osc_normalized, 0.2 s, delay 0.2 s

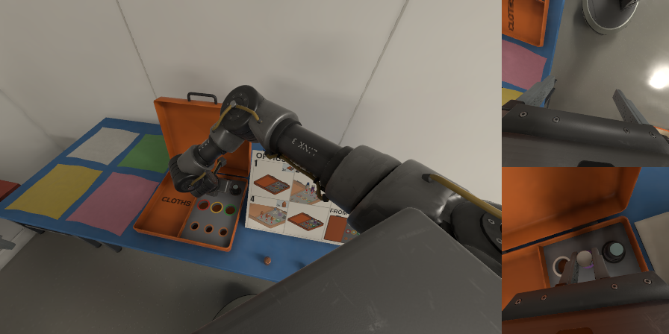R 581 -128 53, 43 -39 -82, -67 -74 0, 24. L 361 340 345, 0 0 -100, -87 50 0, 110. Base. Head -26 49. Camera 121 -34 683, 59 -29 -75, -43 -90 0

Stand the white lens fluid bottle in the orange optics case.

[0.000, 0.000, 0.000, 0.000, 0.000, 0.000, 0.35, 0.000, 0.000, 0.000, 0.000, 0.000, 0.000, -1.00, 0.000, 0.000, 0.000, 0.000, 0.000]
